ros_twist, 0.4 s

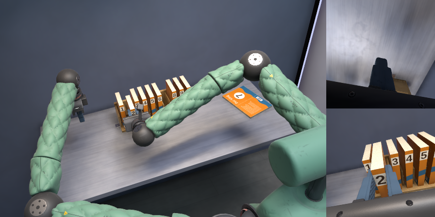R 764 343 169, 98 -1 -21, -1 -100 0, 20. L 795 563 180, 0 0 -100, 100 -1 0, 0. Base. Camera -266 480 1067, 73 -20 -66, -32 -94 -8

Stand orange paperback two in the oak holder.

right_twist: {linear: {x: 0.149, y: 0.000, z: -0.044}, angular: {x: 0.00, y: 0.00, z: 0.00}}
right_gripper: {position: 0.014}
left_twist: {linear: {x: 0.000, y: 0.000, z: 0.000}, angular: {x: 0.00, y: 0.00, z: 0.00}}
left_gripper: {position: 0.000}
cmd_vel: {linear: {x: 0.000, y: 0.000}, angular: {z: 0.000}}
